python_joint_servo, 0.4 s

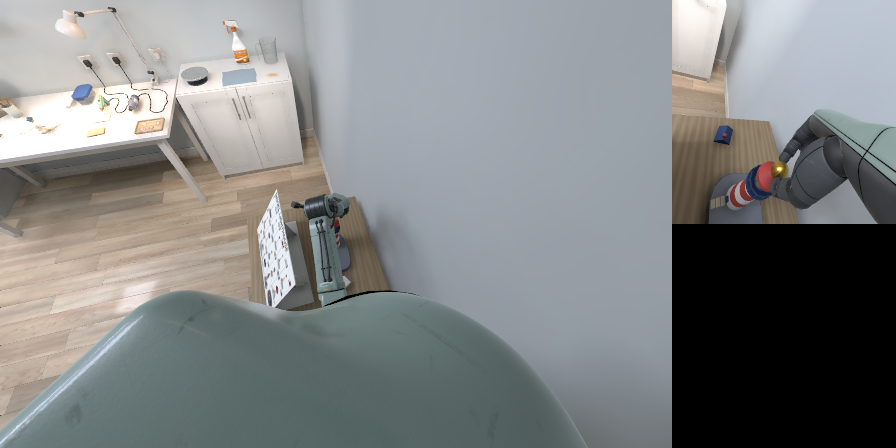R joints -45 10 99 -22 -79 36, 513 351 1006, 0 0 -100, 99 14 0, 12, tips 18 35 148, 21 79 150, 9 54 83, -13 50 74. Torso joints 837. Base. Head 35 58. Camera 87 40 1803, 44 30 -85, 57 -82 0
arm.servo_j([-0.785, 0.178, 1.729, -0.377, -1.378, 0.620])
arm.gripper.move(0.012)
arm.move_thumb(0.018, 0.035, 0.148)
arm.move_index(0.021, 0.079, 0.150)
arm.move_middle(0.009, 0.054, 0.083)
arm.move_ring(-0.013, 0.050, 0.074)
torso.move(0.837)
base.move(0.000, 0.000, 0.000)
head.move(0.610, 1.011)

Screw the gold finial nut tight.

arm.gripper.move(0.004)
arm.move_thumb(0.001, 0.042, 0.149)
arm.move_index(0.038, 0.073, 0.150)
arm.move_ring(-0.013, 0.049, 0.074)
head.move(0.609, 1.011)
